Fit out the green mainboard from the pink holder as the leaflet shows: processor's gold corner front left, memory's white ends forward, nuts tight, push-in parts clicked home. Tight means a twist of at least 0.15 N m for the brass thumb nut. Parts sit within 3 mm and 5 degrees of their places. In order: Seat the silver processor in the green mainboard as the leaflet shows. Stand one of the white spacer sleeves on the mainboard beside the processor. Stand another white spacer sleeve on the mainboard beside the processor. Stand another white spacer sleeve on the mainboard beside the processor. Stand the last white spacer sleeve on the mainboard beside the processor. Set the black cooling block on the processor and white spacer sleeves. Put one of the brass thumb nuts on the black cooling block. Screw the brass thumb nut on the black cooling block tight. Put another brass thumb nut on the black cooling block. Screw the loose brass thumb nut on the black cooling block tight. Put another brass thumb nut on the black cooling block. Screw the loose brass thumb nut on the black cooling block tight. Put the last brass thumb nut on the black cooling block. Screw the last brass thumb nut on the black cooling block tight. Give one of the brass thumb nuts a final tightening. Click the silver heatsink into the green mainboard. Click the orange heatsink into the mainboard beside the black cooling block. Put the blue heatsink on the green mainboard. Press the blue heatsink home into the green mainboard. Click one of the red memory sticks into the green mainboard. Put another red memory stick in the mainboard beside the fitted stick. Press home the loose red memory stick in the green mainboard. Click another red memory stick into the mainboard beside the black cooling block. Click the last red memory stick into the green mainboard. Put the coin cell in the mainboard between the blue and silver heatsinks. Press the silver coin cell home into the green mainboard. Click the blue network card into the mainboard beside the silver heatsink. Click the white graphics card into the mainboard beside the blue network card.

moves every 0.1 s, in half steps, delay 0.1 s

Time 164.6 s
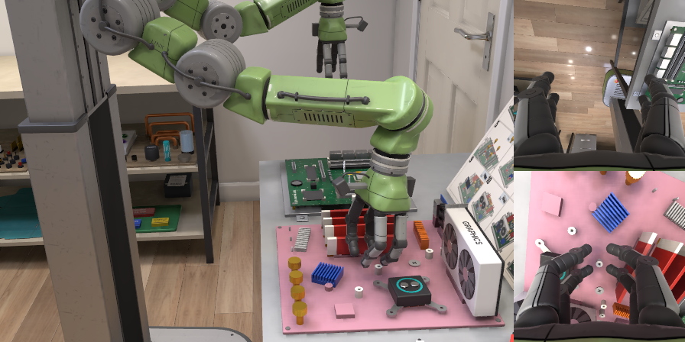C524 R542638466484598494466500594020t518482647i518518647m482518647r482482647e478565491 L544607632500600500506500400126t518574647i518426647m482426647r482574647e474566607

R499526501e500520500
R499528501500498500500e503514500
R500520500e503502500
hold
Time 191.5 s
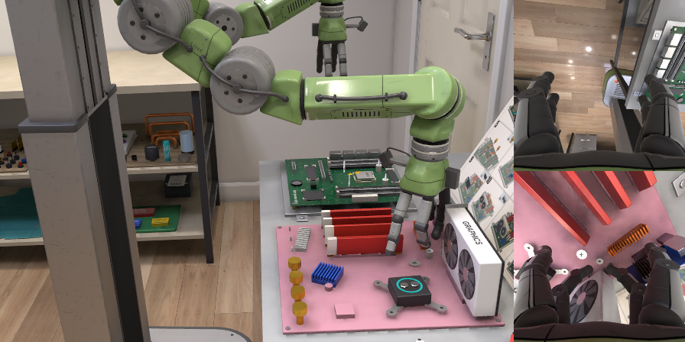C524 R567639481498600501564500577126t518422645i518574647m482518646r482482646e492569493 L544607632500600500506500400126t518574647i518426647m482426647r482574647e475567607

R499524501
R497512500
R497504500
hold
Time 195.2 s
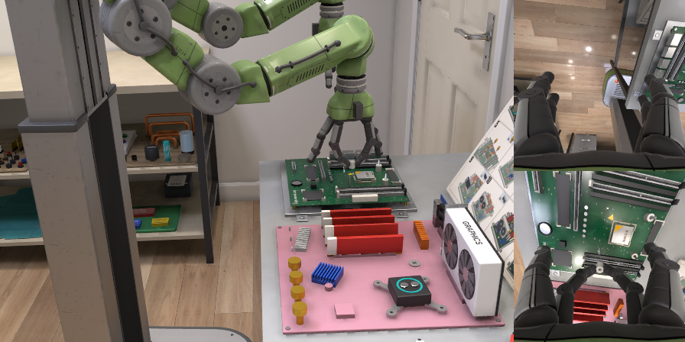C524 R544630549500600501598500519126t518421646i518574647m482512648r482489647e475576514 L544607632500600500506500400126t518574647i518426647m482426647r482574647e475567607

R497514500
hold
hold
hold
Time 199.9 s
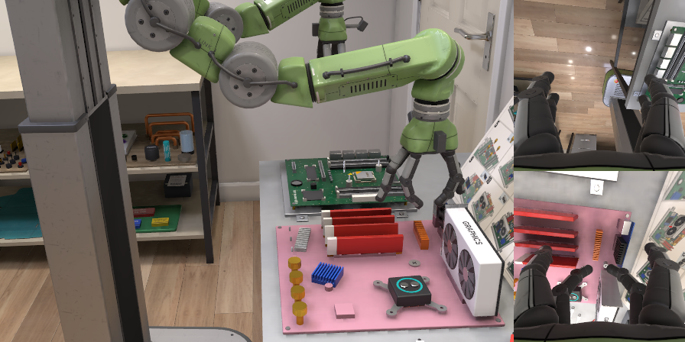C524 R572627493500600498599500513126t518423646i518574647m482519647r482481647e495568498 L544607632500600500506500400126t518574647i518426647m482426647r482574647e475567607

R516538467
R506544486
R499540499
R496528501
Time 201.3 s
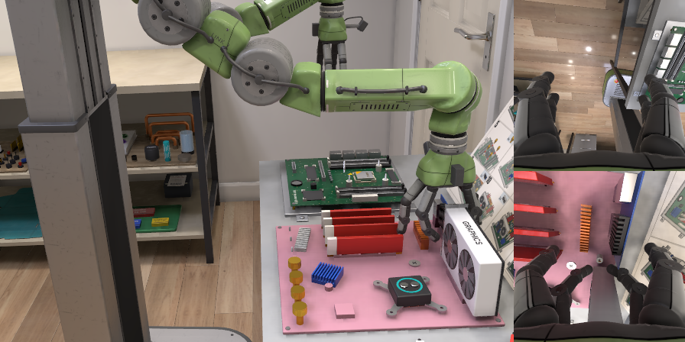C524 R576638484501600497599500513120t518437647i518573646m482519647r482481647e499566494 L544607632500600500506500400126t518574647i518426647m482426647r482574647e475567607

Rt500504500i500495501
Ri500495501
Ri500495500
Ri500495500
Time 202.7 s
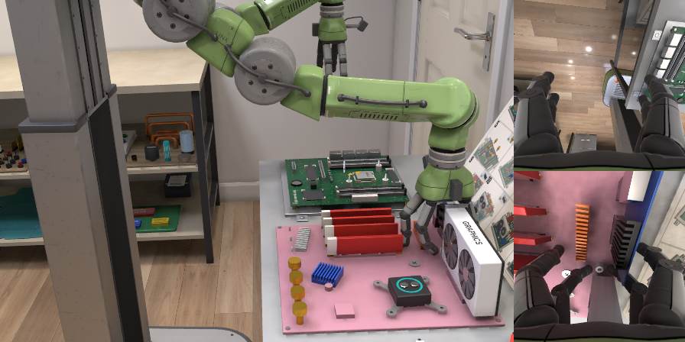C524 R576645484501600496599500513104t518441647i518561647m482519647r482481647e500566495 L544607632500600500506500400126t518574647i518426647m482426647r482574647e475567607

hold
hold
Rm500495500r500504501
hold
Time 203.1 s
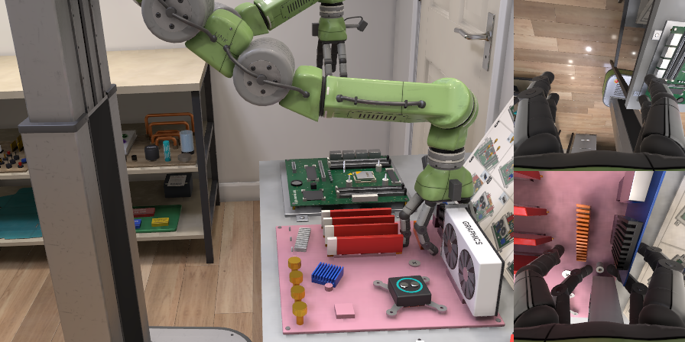C524 R576645484501600496599500513104t518441647i518561647m482519647r482481647e500566495 L544607632500600500506500400126t518574647i518426647m482426647r482574647e474567607

Rm500495500r500505500
Rm500494500r500507499
hold
Rm500495499r500505499
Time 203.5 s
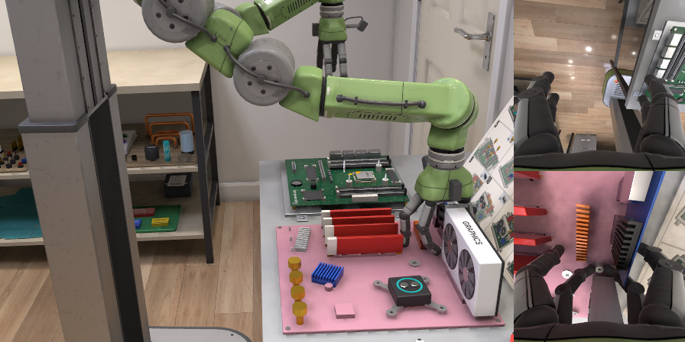C524 R576645484501600496599500513104t518441647i518561647m482513648r482487647e500567495 L544607632500600500506500400126t518574647i518426647m482426647r482574647e475567607

Rm500492498r500508498
Rm500490496
Rr500509497
Rr500510496
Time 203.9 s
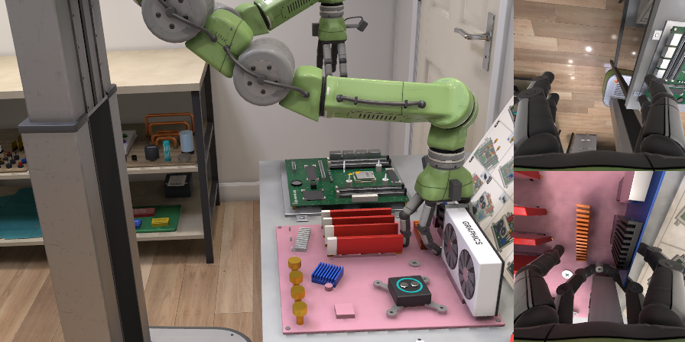C524 R576645484501600496599500513104t518441647i518561647m482512648r482487648e500567495 L544607632500600500506500400126t518574647i518426647m482426647r482574647e475567607

Rm500490496
hold
R500496500
R500486500
R497474500
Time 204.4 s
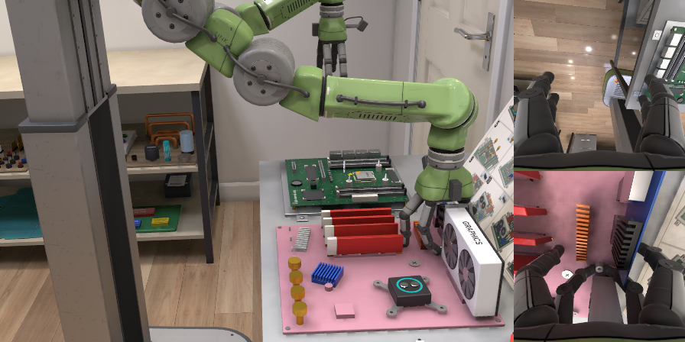C524 R576645484501600496599500513104t518441647i518561647m482512647r482488648e500566495 L544607632500600500506500400126t518574647i518426647m482426647r482574647e475567607

R497456500
R497440500
R497434503500498500500
R493438510
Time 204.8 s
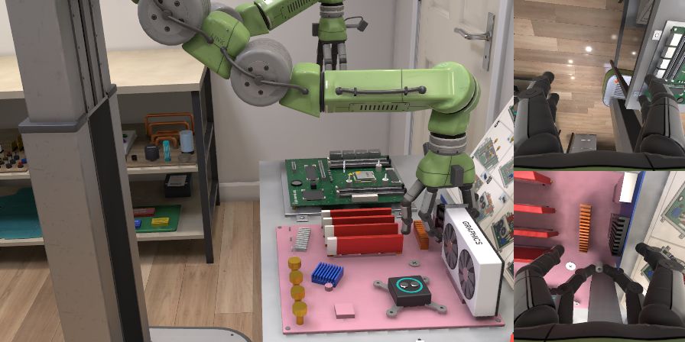C524 R576635484501600496599499513104t518441647i518561647m482512647r482488648e498567495 L544607632500600500506500400126t518574647i518426647m482426647r482574647e475567607

R484454533500496503500
R473472560500494503500
R464488582499492501500
R458496596500492500500
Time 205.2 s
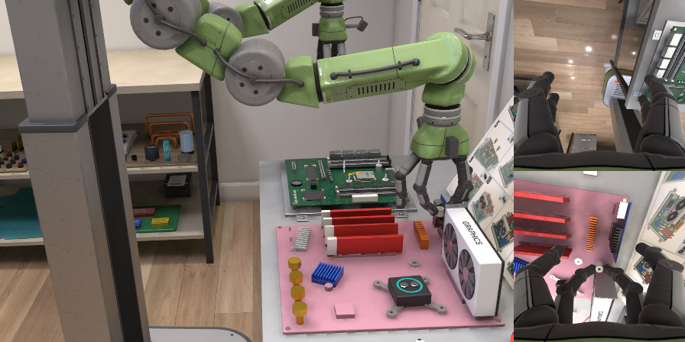C524 R574627491501600496599500516104t518441647i518561647m482512647r482488648e496568498 L544607632500600500506500400126t518574647i518426647m482426647r482574647e475567607

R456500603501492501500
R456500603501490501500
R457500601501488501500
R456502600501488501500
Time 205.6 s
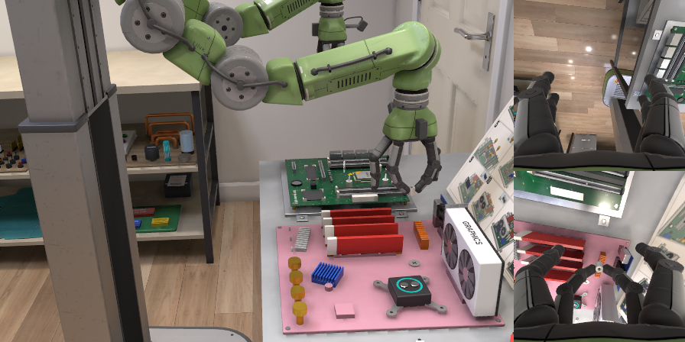C524 R565627512501600496598500522104t518441647i518561647m482512647r482488648e488572505 L544607632500600500506500400126t518574647i518426647m482426647r482574647e475567607

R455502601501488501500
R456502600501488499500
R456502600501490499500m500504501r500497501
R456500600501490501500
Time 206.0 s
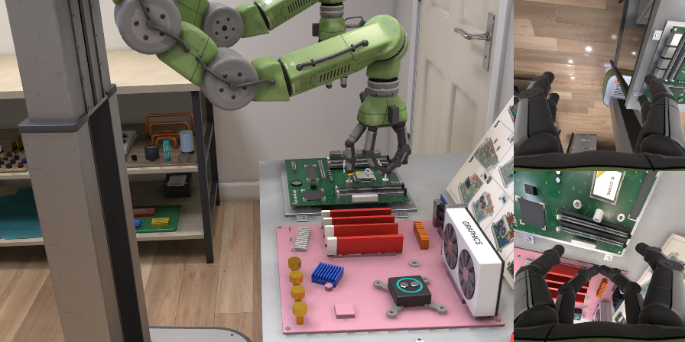C524 R557627533502600496595500530104t518441647i518561647m482506645r482493646e483574512 L544607632500600500506500400126t518574647i518426647m482426647r482574647e475567607

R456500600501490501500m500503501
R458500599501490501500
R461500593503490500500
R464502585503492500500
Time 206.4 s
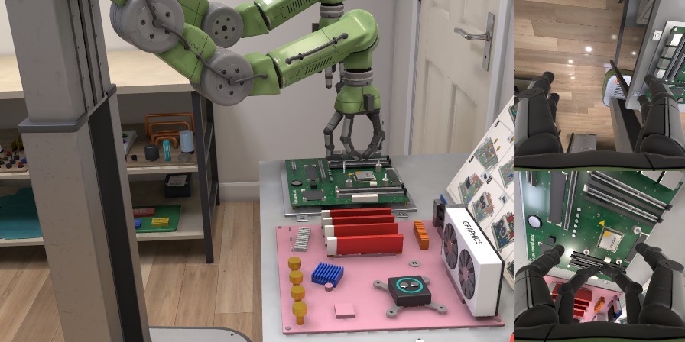C524 R548628554501600496593500537104t518441647i518561647m482509646r482491646e480574519 L544607632500600500506500400126t518574647i518426647m482426647r482574647e475567607

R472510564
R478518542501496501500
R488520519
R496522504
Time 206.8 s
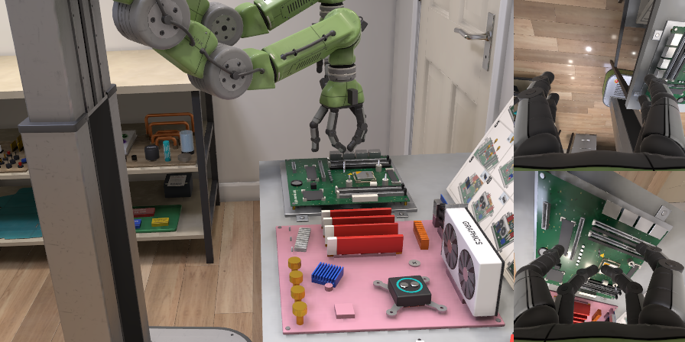C524 R543630569501600496591500541104t518441647i518561647m482509646r482490646e480573525 L544607632500600500506500400126t518574647i518426647m482426647r482574647e475567607

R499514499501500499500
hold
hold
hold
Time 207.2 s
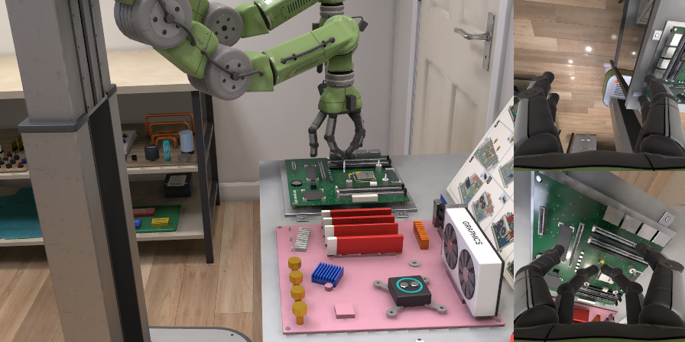C524 R542633569501600497591500541104t518441647i518561647m482509646r482490646e479574525 L544607632500600500506500400126t518574647i518426647m482426647r482574647e475567607

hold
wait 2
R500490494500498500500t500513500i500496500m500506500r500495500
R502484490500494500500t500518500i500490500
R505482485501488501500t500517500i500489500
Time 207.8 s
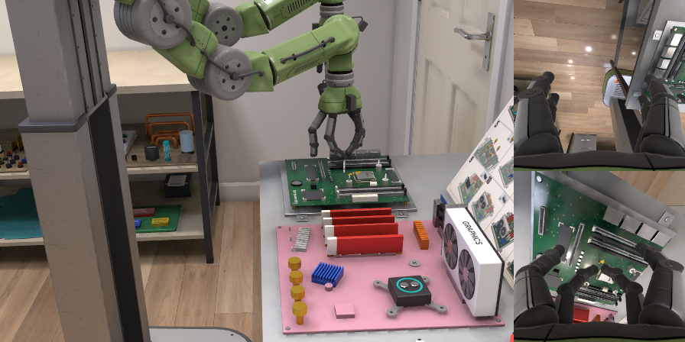C524 R542633569501600497591500542100t518445647i518560647m482511646r482489646e479574525 L544607632500600500506500400126t518574647i518426647m482426647r482574647e475567607

R505488479500480503500t500512499i500489499r500498500
R505490479500476503500t500512500i500489500
R505494479500476503500t500512500i500488500e505490493
R507496480500476503500t500512500i500488500
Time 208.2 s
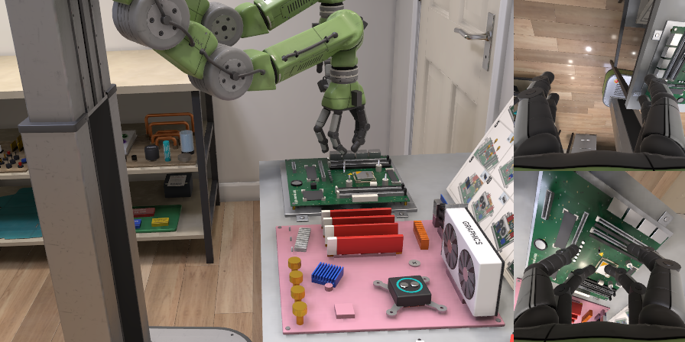C524 R544630566500600497585501553066t518465646i518546646m482515646r482485646e480573524 L544607632500600500506500400126t518574647i518426647m482426647r482574647e475567607

R507496480500476503500t500512500i500488500
R504498480500476503500t500512500i500488500
R504498480500476503500t500505500i500488500
R502498482500476503500t500504500i500488500
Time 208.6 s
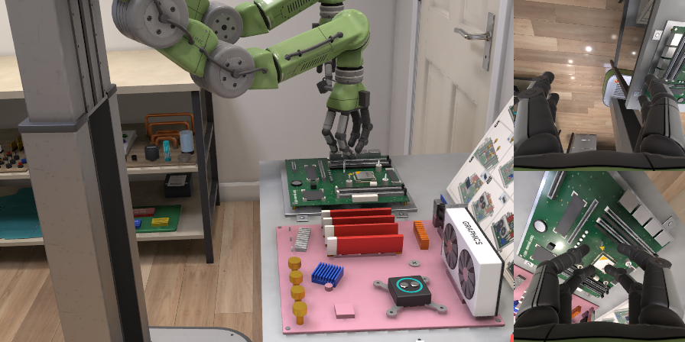C524 R545629562499600497574503567036t518481647i518532647m482515646r482485646e481572523 L544607632500600500506500400126t518574647i518426647m482426647r482574647e475567607

R504498483500476503500i500488500
R505498482500476503500t500503499i500498499m500497499r500503499
R505498482500476503500t500508497i500493497m500489496r500510496
R505498482499476501500t500501500i500495500m500500501r500499500
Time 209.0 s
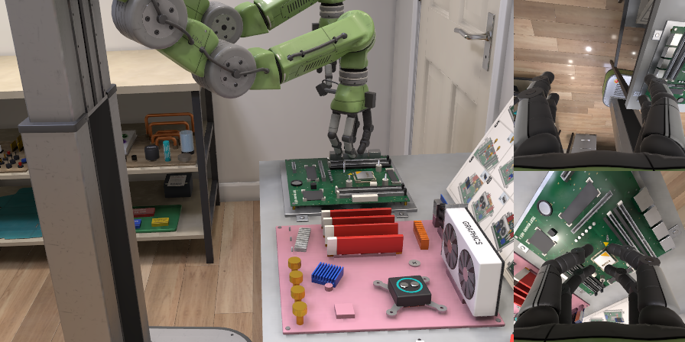C524 R546629559497600497562504579019t518485646i518520647m482515646r482486646e482571521 L544607632500600500506500400126t518574647i518426647m482426647r482574647e474567607

R505500482497476503500t500502499i500494499m500498499r500502499
R505498482497476503500t500496501i500498501m500506502r500494502
R505498482500476503500t500497501m500504501
R504500480500476503500
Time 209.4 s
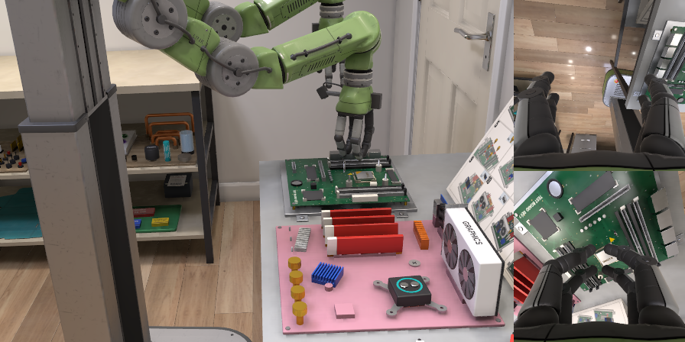C524 R548629555496600495547506588011t518488645i518514645m482511645r482489645e483570521 L544607632500600500506500400126t518574647i518426647m482426647r482574647e474567607

R504500480499476501500
R507498480499476501500
R507498480497476503500
R508498479497476503500
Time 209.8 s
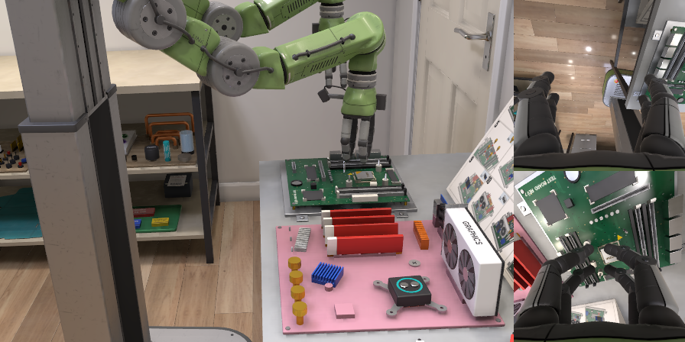C524 R549629551495600494531507595014t518485646i518515646m482515646r482485646e483570520 L544607632500600500506500400126t518574647i518426647m482426647r482574647e474567607

R508502479499476501500
R509504478499476501500
R507508478499476501500
R505514482499482501500
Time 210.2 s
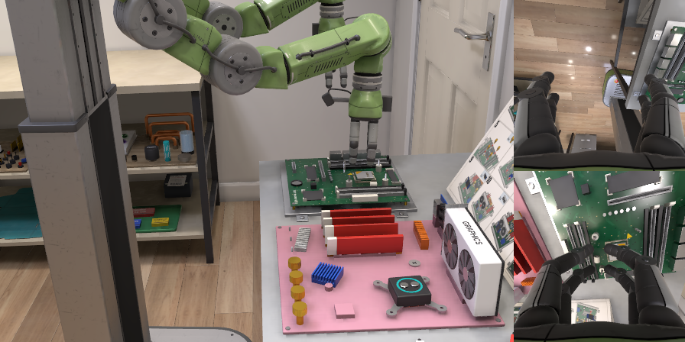C524 R551630547494599491513509599014t518485646i518515646m482515646r482485646e485569519 L544607632500600500506500400126t518574647i518426647m482426647r482574647e474567607

R502518487499490501500
R502516493
R499512499
hold
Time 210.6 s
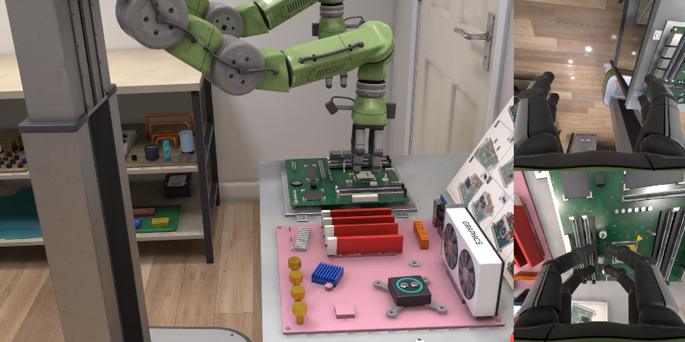C524 R552634545494599490505510599014t518485646i518515646m482515646r482485646e486569519 L544607632500600500506500400126t518574647i518426647m482426647r482574647e474567607

hold
R497498497
hold
hold
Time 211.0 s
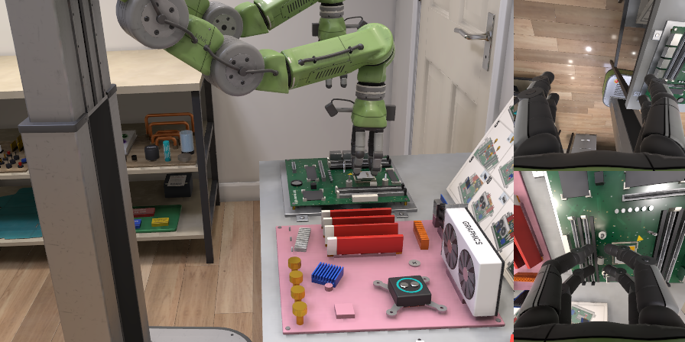C524 R552634545494599490505510599014t518485646i518515646m482515646r482485646e485570519 L544607632500600500506500400126t518574647i518426647m482426647r482574647e474567607

R499500499
hold
hold
hold
R499514499500504500500e503514500
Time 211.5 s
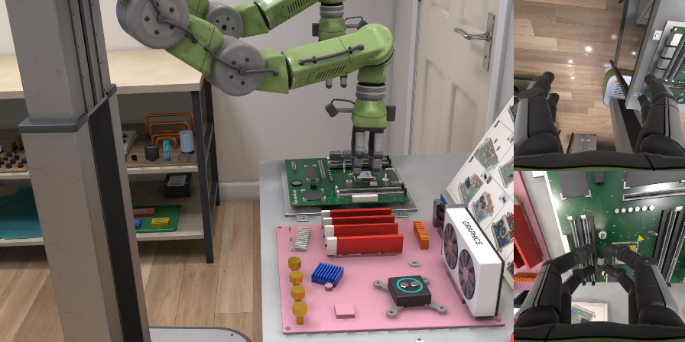C524 R552634545494599490505510599014t518485646i518515646m482515646r482485646e485570519 L544607632500600500506500400126t518574647i518426647m482426647r482574647e474567607

R499530499500506500500
R499532499
R500522500501502499500
R497512500
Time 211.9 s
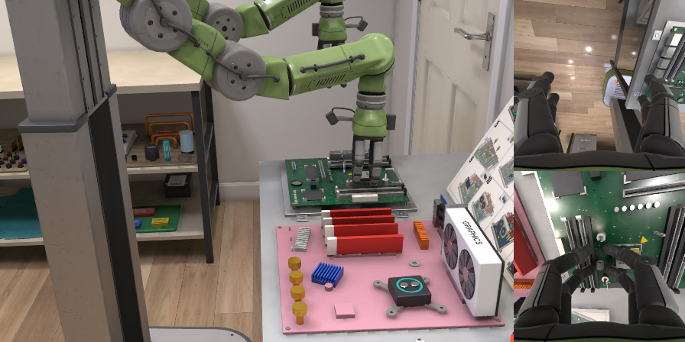C524 R552639545494599490507510599014t518485646i518515646m482515646r482485646e486572519 L544607632500600500506500400126t518574647i518426647m482426647r482574647e475568607

R497504497
hold
hold
Rt500502500i500498500m500498500r500502500
Rt500505500i500496500m500495500r500504500
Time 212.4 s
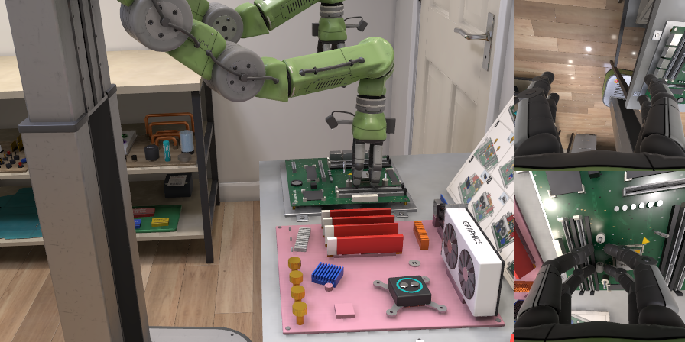C524 R552641545494599490508510599014t518485646i518515646m482515646r482485646e486572519 L544607632500600500506500400126t518574647i518426647m482426647r482574647e475568607

Rr500504500
Rt500505500i500496500m500495500r500499500
Rt500505500i500496500m500495500r500499500
R497500500t500505500i500496500m500495500
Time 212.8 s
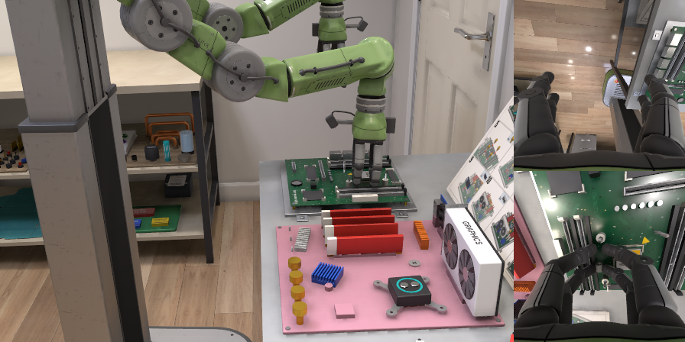C524 R552641545494599490508510599005t518490646i518511646m482511647r482487647e486572519 L544607632500600500506500400126t518574647i518426647m482426647r482574647e475568607

Rt500504500i500496500m500501500
Ri500496500m500501499
Rt500502498i500496498m500494497r500505498
Rt500503498i500496498m500492498r500506498
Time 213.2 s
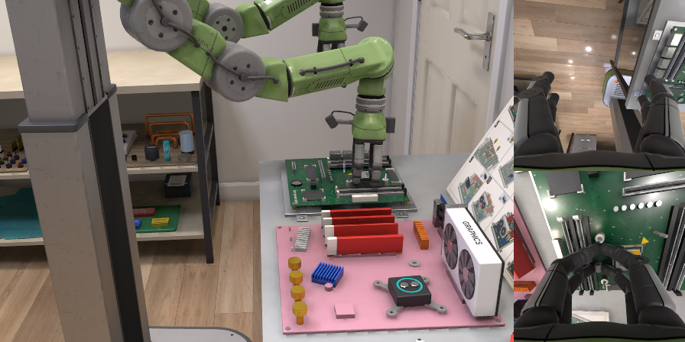C524 R552641545494599490508510599000t518494647i518508647m482510646r482485647e486572519 L544607632500600500506500400126t518574647i518426647m482426647r482574647e475568607

Rm500493498
Ri500496498
hold
R497498497
R497490497
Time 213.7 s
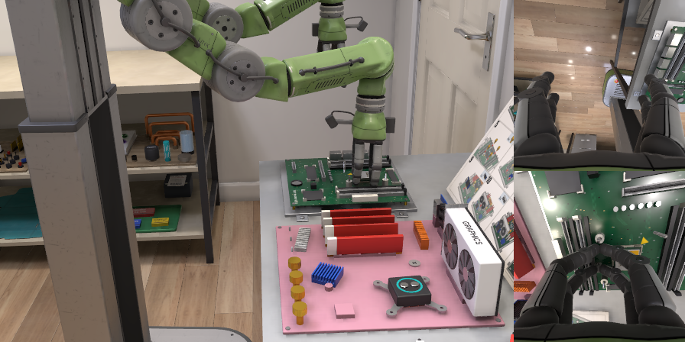C524 R552641545494599491508510599000t518494646i518507646m482507646r482489645e486572519 L544607632500600500506500400126t518574647i518426647m482426647r482574647e475568607

R497484497
R500480497
R499482499
R499486499
